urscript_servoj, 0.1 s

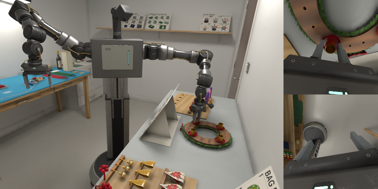R joints -13 128 5 133 -56 20 146, 344 -452 314, 0 0 -100, 0 -100 0, 110. L joints 79 77 -109 105 -62 -9 -36, 365 531 54, 0 0 -100, 47 -88 0, 38. Torso joints 836. Base. Camera 1397 -43 645, -92 16 -35, 16 99 3
servoj([-0.2227, 2.2425, 0.0936, 2.3221, -0.9799, 0.3498, 2.5402]) # right
rq_move(0) # right
servoj([1.3857, 1.3450, -1.8961, 1.8360, -1.0871, -0.1643, -0.6284]) # left
rq_move(168) # left
set_torso([0.836])
set_base([0.000, 0.000, 0.0000])

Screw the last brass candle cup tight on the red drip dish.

servoj([-0.2221, 2.2427, 0.0937, 2.3230, -0.9800, 0.3495, 2.5411]) # right
servoj([1.3453, 1.3497, -1.8460, 1.8374, -1.0981, -0.1715, -0.1182]) # left
